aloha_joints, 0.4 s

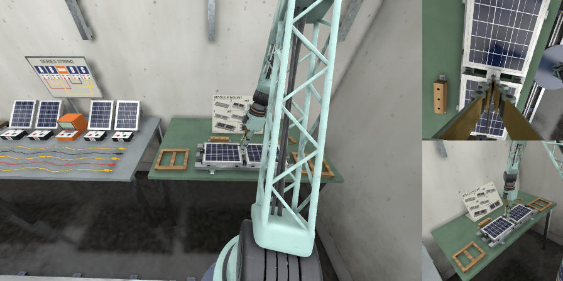R joints 51 36 119 21 28 -121, 479 -466 947, 11 13 -99, -78 63 0, 5. Torso joints 166. Base. Camera 46 156 1605, 59 -49 -64, -64 -77 0
[0.891, 0.634, 2.082, 0.366, 0.486, -2.114, 0.03, 0.166, 0.000, 0.000, 0.000]

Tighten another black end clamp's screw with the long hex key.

[0.897, 0.639, 2.081, 0.383, 0.488, -2.136, 0.00, 0.166, 0.000, 0.000, 0.000]
